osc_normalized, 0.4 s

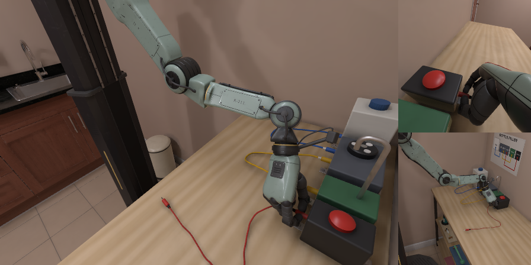R 701 -311 43, 44 -7 -89, -47 -87 -17, 0, tips 22 42 129, 25 68 131, 8 55 76, -14 52 68. Base. Camera 580 -653 520, -30 77 -56, 95 30 -9

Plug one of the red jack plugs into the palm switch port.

[-0.091, -0.005, 0.140, 0.001, -0.001, 0.083, 0.91, 0.000, -0.026, 0.000, -0.010, 0.032, 0.002, 0.000, -0.006, 0.018, 0.000, -0.006, 0.018, -0.002, 0.000, 0.001]
